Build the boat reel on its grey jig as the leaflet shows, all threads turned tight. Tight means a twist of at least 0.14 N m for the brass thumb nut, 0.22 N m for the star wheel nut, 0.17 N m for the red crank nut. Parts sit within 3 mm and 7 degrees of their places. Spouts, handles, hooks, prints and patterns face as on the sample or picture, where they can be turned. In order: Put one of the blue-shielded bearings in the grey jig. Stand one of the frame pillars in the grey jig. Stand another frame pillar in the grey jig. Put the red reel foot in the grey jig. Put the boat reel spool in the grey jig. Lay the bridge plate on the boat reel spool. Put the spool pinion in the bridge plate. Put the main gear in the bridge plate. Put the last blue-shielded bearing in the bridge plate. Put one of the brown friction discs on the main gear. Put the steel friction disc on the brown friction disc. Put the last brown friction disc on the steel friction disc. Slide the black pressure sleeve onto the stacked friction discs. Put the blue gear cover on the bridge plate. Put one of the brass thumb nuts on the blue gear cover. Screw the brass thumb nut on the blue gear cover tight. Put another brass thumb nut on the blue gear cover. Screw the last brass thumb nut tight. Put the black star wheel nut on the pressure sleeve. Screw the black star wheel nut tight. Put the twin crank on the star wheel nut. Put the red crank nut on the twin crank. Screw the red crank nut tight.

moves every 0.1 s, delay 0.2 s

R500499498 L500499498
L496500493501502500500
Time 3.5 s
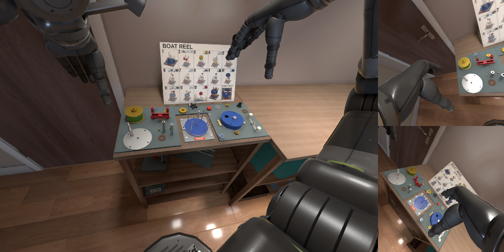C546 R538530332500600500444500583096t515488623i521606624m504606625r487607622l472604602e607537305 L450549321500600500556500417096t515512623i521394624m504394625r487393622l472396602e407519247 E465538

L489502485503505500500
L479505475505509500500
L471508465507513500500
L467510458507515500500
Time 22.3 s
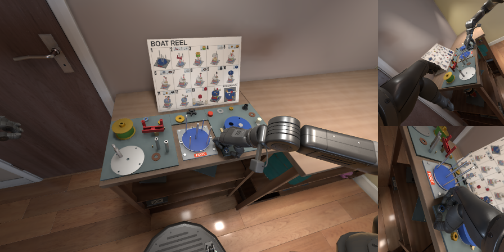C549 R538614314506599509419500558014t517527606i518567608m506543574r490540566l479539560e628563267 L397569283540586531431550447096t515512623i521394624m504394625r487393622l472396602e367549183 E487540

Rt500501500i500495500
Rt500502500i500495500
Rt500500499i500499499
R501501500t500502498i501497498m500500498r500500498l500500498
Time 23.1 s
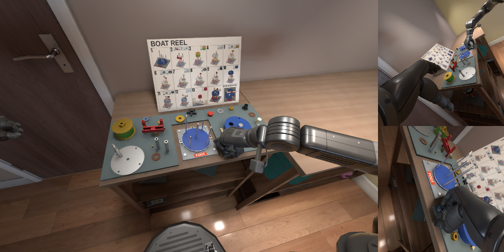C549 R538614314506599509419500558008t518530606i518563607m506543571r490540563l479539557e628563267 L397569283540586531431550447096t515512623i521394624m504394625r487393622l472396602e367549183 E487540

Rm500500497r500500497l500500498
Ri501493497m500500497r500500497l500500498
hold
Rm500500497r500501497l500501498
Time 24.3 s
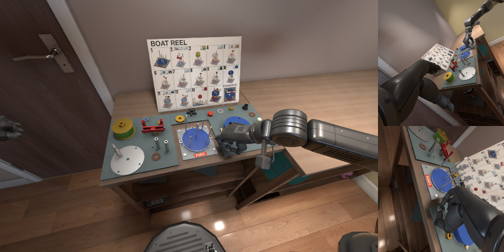C549 R539605314505599509415499553008t518530606i518563608m506545563r490542556l478541551e629560266 L397569283540586531431550447096t515512623i521394624m504394625r487393622l472396602e367549183 E487540

R493440504499485500500
R486443506499484500500
R475452510499484500500
R464466514500485500500e462505553
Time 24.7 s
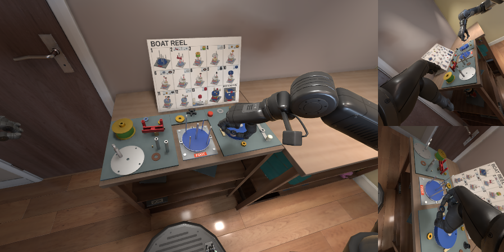C549 R536583315503599510407500536009t518530606i518563608m506545562r490543556l478542550e625560274 L397569283540586531431550447096t515512623i521394624m504394625r487393622l472396602e367549183 E487540

R455488518500485500500
R451508520500485500500
R456524518500486500500
R465529514500488500500
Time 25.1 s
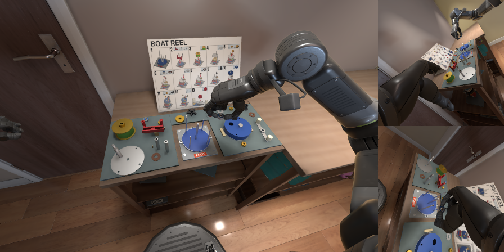C549 R518577322501600510401500513009t518530606i518563608m506545562r490543556l478542550e609563293 L397569283540587531431550447096t515512623i521394624m504394625r487393622l472396602e367549183 E487540

R480527508501491501500
R490521503500494501500
R498511501
R500504500
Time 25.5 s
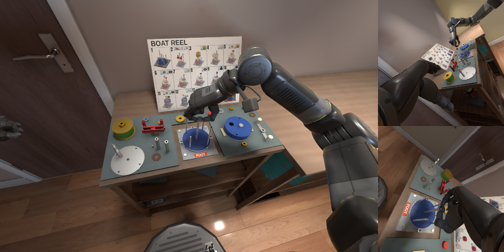C549 R510586325500600510400500503009t518530606i518563608m506545562r490543556l478542550e601569298 L397569283540586531431550447096t515512623i521394624m504394625r487393622l472396602e367549183 E487540

R501500500
R501500499501500500500
hold
hold
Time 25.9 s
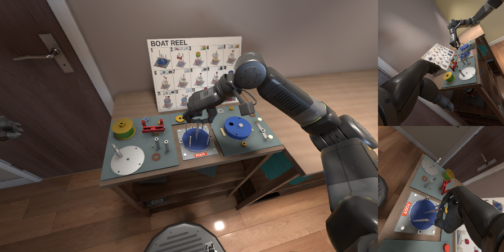C549 R510588326500600510400500502009t518530606i518563608m506545562r490543556l478542550e601570298 L397569283540586531431550447096t515512623i521394624m504394625r487393622l472396602e367549183 E487540

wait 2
R501501499
R501503499
R501505499
R501504500
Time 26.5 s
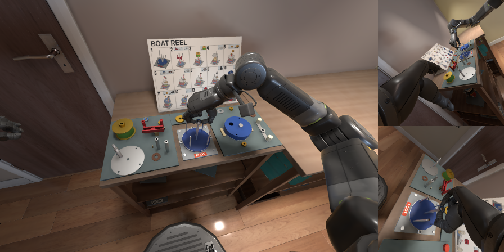C549 R510589325500599510400500502009t518530606i518563608m506545562r490543556l478542550e601570298 L397569283540586531431550447096t515512623i521394624m504394625r487393622l472396602e367549183 E487540

hold
hold
R501500499
hold
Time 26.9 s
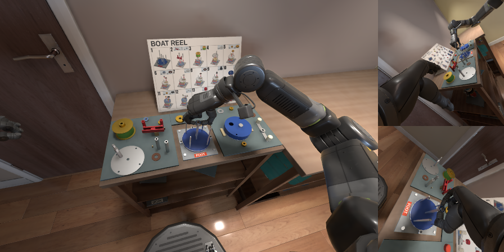C549 R510590326500599510400500502009t518530606i518563608m506545562r490543556l478542550e601570298 L397569283540586531431550447096t515512623i521394624m504394625r487393622l472396602e367549183 E487540

Rt501507497i502491496m500500501l500500501
Rt501511494i503487493r500500501
Rt501513494i503486492
Rt501514494i502485492
Rr500500499
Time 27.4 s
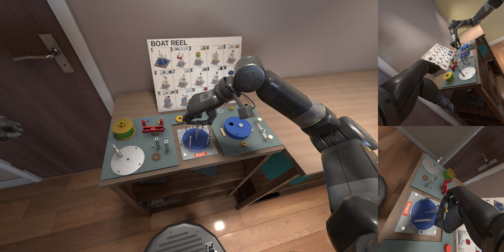C549 R510590325500599510400500502008t518530606i519563608m506545563r490543556l478542551e601570298 L397569283540586531431550447096t515512623i521394624m504394625r487393622l472396602e367549183 E487540

Rt501514493m500500499
Rt501513494i503486493l501500499
Rt501514493i503485492
R501501500
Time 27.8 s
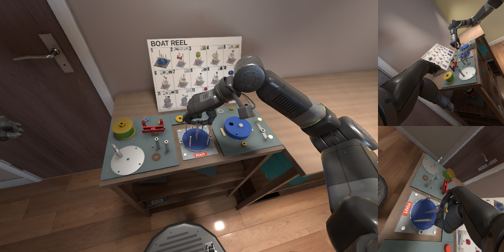C549 R510590325500599510400500502008t518530607i518562608m506545563r490543556l478542551e601570298 L397569283540586531431550447096t515512623i521394624m504394625r487393622l472396602e367549183 E487540

R501503500
R501505500
R501506499
R501508499
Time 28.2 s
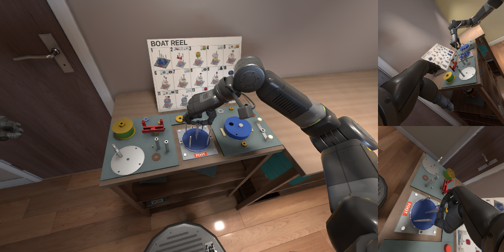C549 R510590326500599510400500502008t518530607i518562608m506545562r490543556l478542550e601571298 L397569283540586531431550447096t515512623i521394624m504394625r487393622l472396602e367549183 E487540

R501509500
R501508500
hold
R501503499
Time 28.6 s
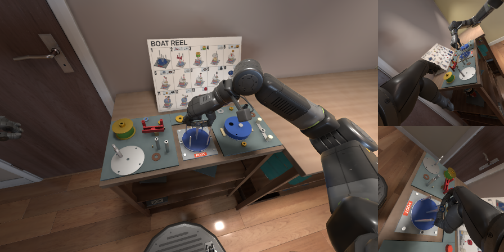C549 R510593325500599510400500502008t518530607i518562608m506545562r490543556l478542550e602572297 L397569283540586531431550447096t515512623i521394624m504394625r487393622l472396602e367549183 E487540

hold
hold
R501499500
hold
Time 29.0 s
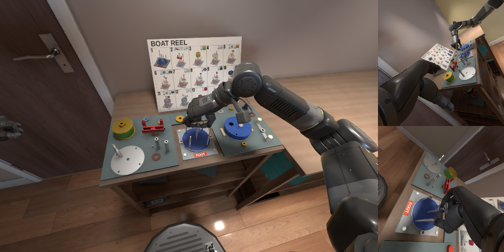C549 R510593325500599510400500502008t518530607i518562608m506545562r490543556l478542550e602572297 L397569283540586531431550447096t515512623i521394624m504394625r487393622l472396602e367549183 E487540

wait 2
Rt501511495i503487494
Rt500504498i501495498
Rt500499500i499500500
Ri499502500
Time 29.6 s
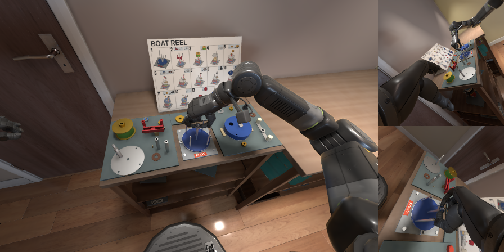C549 R510593325500599510400500502008t518530607i519562609m506545562r490543556l478542550e602572297 L397569283540586531431550447096t515512623i521394624m504394625r487393622l472396602e367549183 E487540

Rt500498500
Rt500497500i500503499
Rt499496500i499504499
Rt500498500m500499503r500499502l500499501
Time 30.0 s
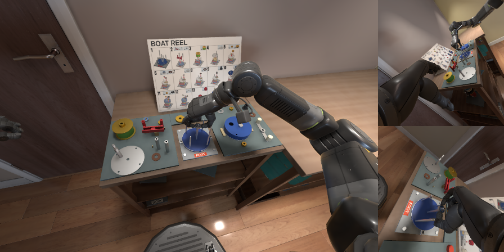C549 R510593325500599510400500502012t518528607i518565608m506545562r490543556l478542550e602572297 L397569283540586531431550447096t515512623i521394624m504394625r487393622l472396602e367549183 E487540

Rm500499506r500497503l501498505
Rr500498506l500498504
Rm500500506r500499504l500500504
Rm500500506l500499504
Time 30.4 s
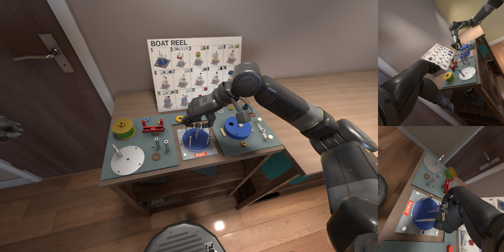C549 R510593325500599510400500502015t517526607i517568608m506544567r490541558l479540553e602572297 L397569283540586531431550447096t515512623i521394624m504394625r487393622l472396602e367549183 E487540

Rm500499505r500500502l501499504
Rr500500502
Ri500501502r500500502l500501500
Rt500495507i500507509m499501510r500500502
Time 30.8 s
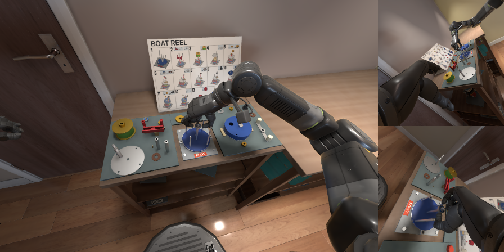C549 R510593325500599510400500502015t518526607i517568608m506543573r490540563l479539558e602572297 L397569283540586531431550447096t515512623i521394624m504394625r487393622l472396602e367549183 E487540

Rt501482516i501521516m498511531r500500502
Rt501471516i502531513m499538546r500500502l500499501
Rt499470509i506527506m500553539l500499501
Rt498480501i506514500m499552520
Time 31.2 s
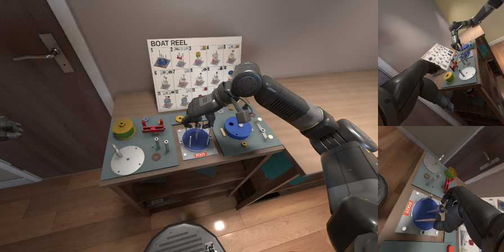C549 R510593326500599510400500502048t519509622i517590624m505554605r490540565l478540558e602572297 L397569283540586531431550447096t515512623i521394624m504394625r487393622l472396602e367549183 E487540

Rt497490498i504505499m502528503l501500501
Rt498496499m501513499
hold
hold
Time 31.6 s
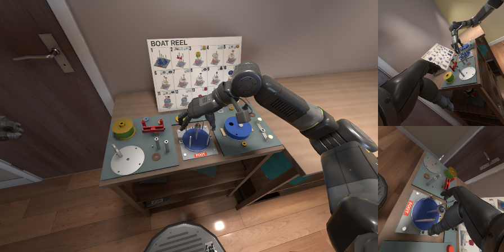C549 R510593325500599510400500502096t516488623i523602625m506604625r490540566l479539559e602572297 L397569283540586531431550447096t515512623i521394624m504394625r487393622l472396602e367549183 E487540

hold
R501494500498500500500t500505501i501497500m500494500
R502490500496500500500t500510501i501492500m500489500
R502485500495500501500t500513501i501492499m500488500
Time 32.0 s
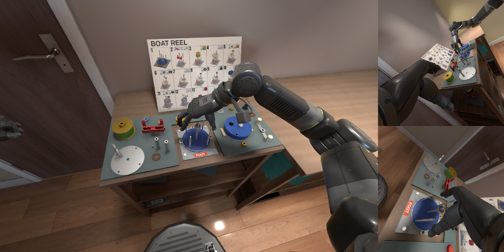C549 R510592326500600509400500502095t515491624i523598627m506603625r490540566l479539560e601572297 L397569283540586531431550447096t515512623i521394624m504394625r487393622l472396602e367549183 E487540

R502485500494500501500t500513500i500495498m501488500
R501484500495500500500t500512500i500493499m501488500
R501486500495500500500t500513500i500488500m500488500
R501490500t500513500i500487500m500488500
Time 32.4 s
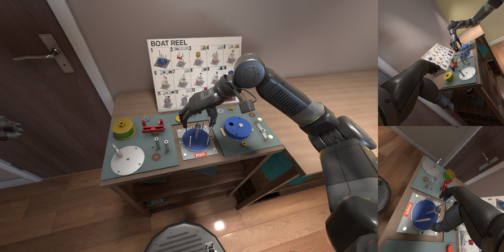C549 R510588325500600502400499502069t515505624i524591625m507589625r490540566l479539560e600570299 L397569283540586531431550447096t515512623i521394624m504394625r487393622l472396602e367549183 E487540

Rt500511500i500488500m500488500
R501499499t500510500i500488500m500488500
Rt500509500i500488500m500488500
Rt500509500i500488500m500488500
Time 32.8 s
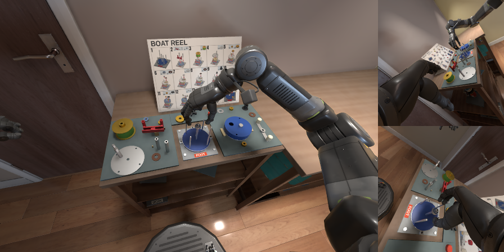C549 R510585325500600500400500502039t515520624i524574625m506573625r490540566l479539560e599569300 L397569283540586531431550447096t515512623i521394624m504394625r487393622l472396602e367549183 E487540

Rt500510500i500488500m500489500
Rt500510500i500495500m500495500
Rt500504500i500496500m500496500
Rt500504500
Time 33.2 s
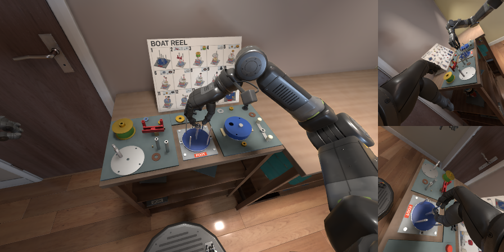C549 R510585325500600500400500502012t515533625i524560625m506560625r490540566l479539560e599569300 L397569283540586531431550447096t515512623i521394624m504394625r487393622l472396602e367549183 E487540

Rt500504499i499496499m500496499
R501502499t500502500i500499500m500499500
R501505500
R501507500m500501500
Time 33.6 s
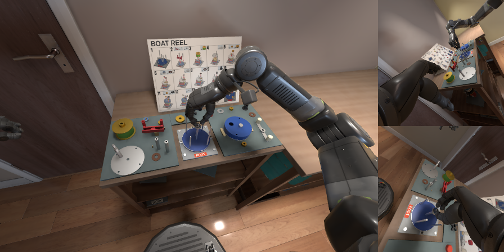C549 R510586325500600500400500502006t515536624i523557625m506557625r490540566l479539560e599569300 L397569283540586531431550447096t515512623i521394624m504394625r487393622l472396602e367549183 E487540

R501508500
R501511499
R501516499
R501521499
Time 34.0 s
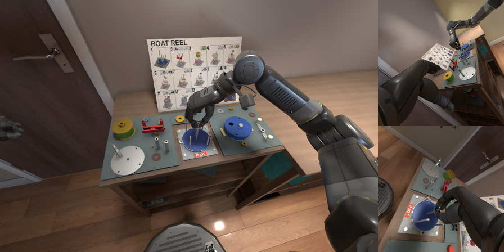C549 R510589326499600500400499502008t515535625i524558626m506558625r490540566l479539560e600571299 L397569283540586531431550447096t515512623i521394624m504394625r487393622l472396602e367549183 E487540

R501524499m500501501
R501524499
R501524499
R501523499m500502501
